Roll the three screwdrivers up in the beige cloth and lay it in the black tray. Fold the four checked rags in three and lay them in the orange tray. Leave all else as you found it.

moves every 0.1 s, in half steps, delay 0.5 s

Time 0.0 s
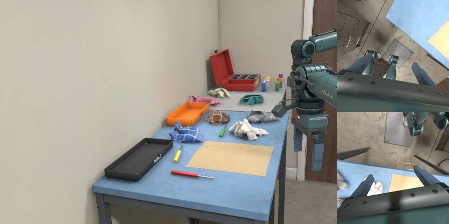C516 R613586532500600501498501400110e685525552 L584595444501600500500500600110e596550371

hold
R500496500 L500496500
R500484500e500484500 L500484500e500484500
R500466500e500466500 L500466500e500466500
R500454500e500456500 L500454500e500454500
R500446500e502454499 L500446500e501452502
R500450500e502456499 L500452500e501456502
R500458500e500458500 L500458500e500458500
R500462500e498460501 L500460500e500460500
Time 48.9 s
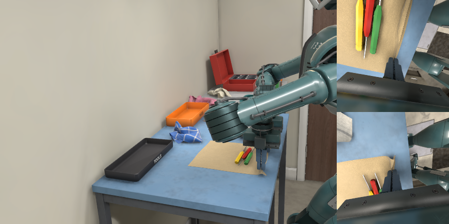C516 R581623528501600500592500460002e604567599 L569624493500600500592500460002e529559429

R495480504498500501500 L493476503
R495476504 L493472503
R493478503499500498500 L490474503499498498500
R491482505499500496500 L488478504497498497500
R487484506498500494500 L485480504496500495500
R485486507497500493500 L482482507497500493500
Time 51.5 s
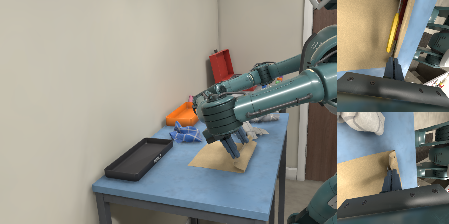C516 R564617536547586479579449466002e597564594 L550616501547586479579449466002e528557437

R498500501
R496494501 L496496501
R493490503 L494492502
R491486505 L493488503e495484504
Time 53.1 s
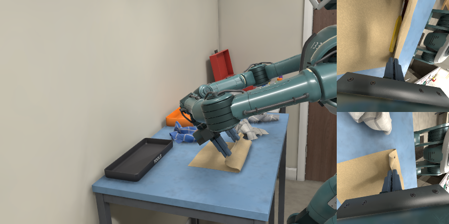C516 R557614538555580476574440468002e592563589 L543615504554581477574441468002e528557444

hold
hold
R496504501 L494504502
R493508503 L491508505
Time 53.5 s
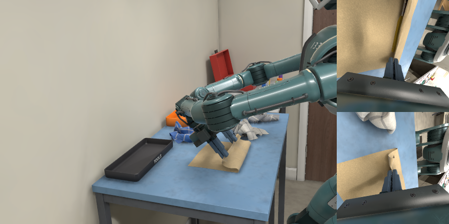C516 R555615539557579476572439469002e590562587 L542617504556579476573439469002e529558446

R490512503 L491510505499502498500
R491512502 L493512503
R494512502 L494512502
R495514504 L496512501
R497512503 L497512503
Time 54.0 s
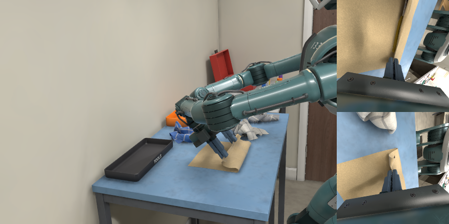C516 R554616539556579476572439468002e590562587 L541617505556579476573439469002e529558446

R499508498 L498510501
R499504498
R500502500
hold
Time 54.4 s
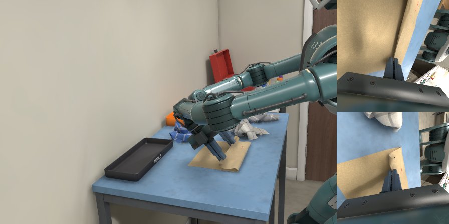C516 R553619540556579476572439468002e589563585 L539619505556579475572438468002e530559449

hold
R500500500499500498511 L500500500500500500511
hold
hold
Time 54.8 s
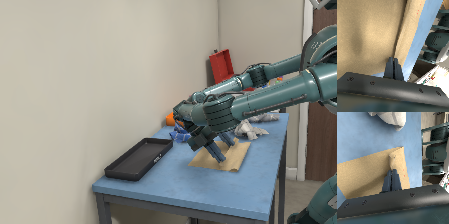C516 R552620540556579476572439469002e588563584 L539621506556579475572438468002e530560450

hold
hold
hold
R493500503 L493498503
R485498507501500502500 L485498507
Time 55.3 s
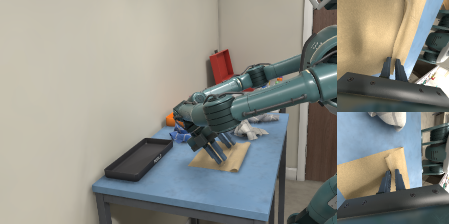C516 R552620540557578475572438469013e588564584 L539621506556579475572438468013e530560449

R481496508 L481496508
R482494507500502503507 L484494508501498502506
R488490504502502509500 L488488504503498507500
R494482502507500518516 L494482502505500516516
R498468501510500522500 L498468501509500524500
R500456500511500527512 L500456500511500527512e483458460
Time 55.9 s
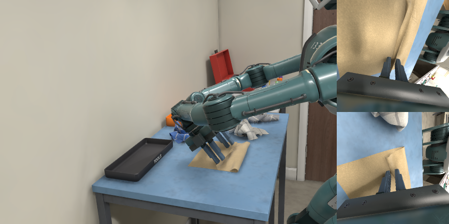C516 R551620541557579476572438469013e588563583 L537621506556579475572438468013e530560451

R503456500513500528500e519464539 L502456499513500528500e486458457
R503462500511500527500 L502464499511500527500
R500478500507500518500 L500478500507500518500
L498492501502500506500
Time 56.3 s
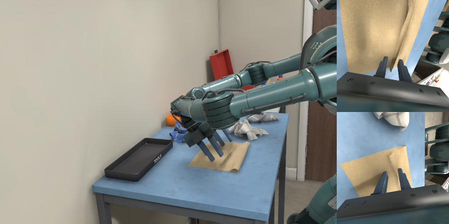C516 R548617542549584478577446466030e588561585 L535618507550584478577445467030e529558450

hold
hold
R512496511495502509500 L511502504502500506504
R520490522490504519500 L518502509506500511509
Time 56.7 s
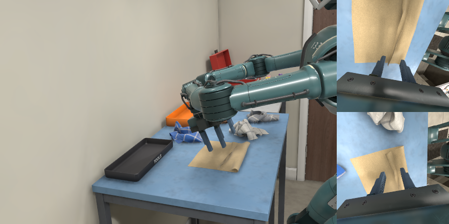C516 R549608542532594486586465462040e592555593 L535609507532594486586465463040e527550441

R528484531486504524500 L523502512506500513500
R531482534485504525500 L527502514504500512513
R536482538485504525500 L531502516504500512500
R538482541486504524500 L531502516506500513517
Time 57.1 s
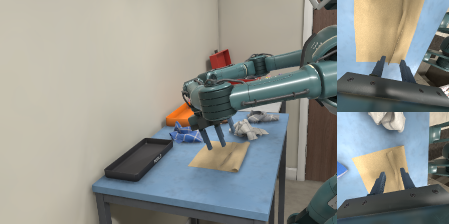C516 R548608542530594486587467463040e592554594 L535609508531594486587466463040e526549441

R536480541487502526500 L531502516507500512500
R533480540486504524500 L528502516506500511504
R533482540486504524500 L527504514504502512500
R529484539485504523500 L524504514506502513500
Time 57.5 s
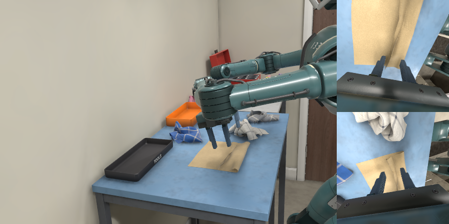C516 R555605549512596476590479462040e606554605 L540609510522597490589476462045e526549440

R526486535481502518500 L521508514506500511500
R525486534477500513500 L519512513503500507500
R524488532476500512500 L519520513503500507500
R521488532475502510500 L517524512503500507503
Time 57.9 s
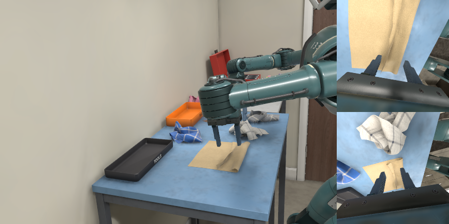C516 R562601558493594466592493461040e628553615 L547610514513599495591486461061e526549442

R517488527475502510500 L513522510502500506500
R514490520476500509500 L509518508502500506500
R506494511487500506500 L504510505
R503498503 L501504502501500502500
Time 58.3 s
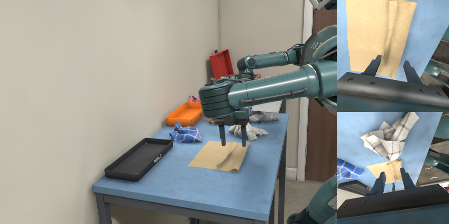C516 R568597565480586453592500461040e647549618 L551612516506600498591494460061e527549445

L500500500
R500500500500500500500
hold
hold
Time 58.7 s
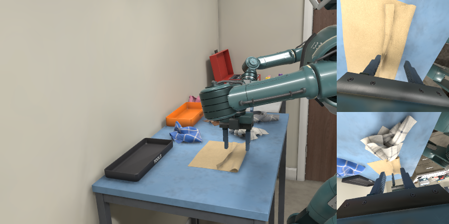C516 R572595571474575439592499460040e659546618 L554616518501600500592499460064e528552448

L496508501500500500506
L494516502498500501509
L494518502
L497518503500498500500
L498518501
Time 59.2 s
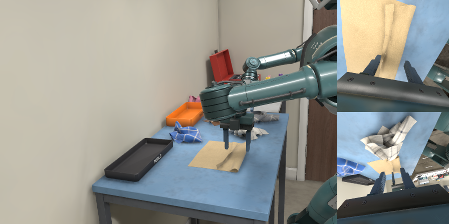C516 R572595571474575439592500460040e660546618 L554616518500600500592500460064e528552448

L500516500e500502500
L500514500
L500510500
hold
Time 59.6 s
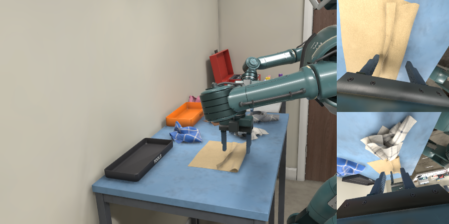C516 R572595571474575439592500460040e660546617 L553619519500600500592500460073e528553449

hold
hold
L500500500500502500494
hold
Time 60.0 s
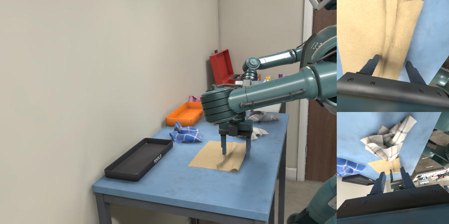C516 R572595571474575439592500460040e660546618 L553622519500600500592500461073e528554449

L503500500500500500495
L503500500500500500495
L503500500500500500495
L502500499500500500495
L503500497500500500495
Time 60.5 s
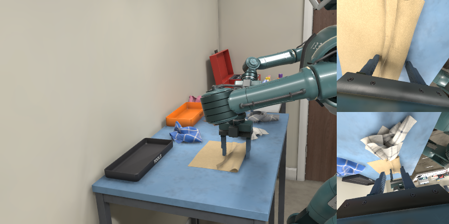C516 R572595571474575439592500460040e660546618 L553623519500600500592500460069e528555449

L502500499500500500495
L502500499500500500495
hold
L500500500
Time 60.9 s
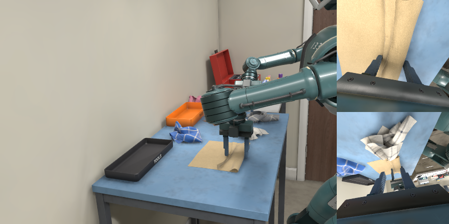C516 R572595571474575439592500460040e660546618 L553623519500600500592500460059e528555449

L500500500500500500495
hold
L500500500500500500495
hold
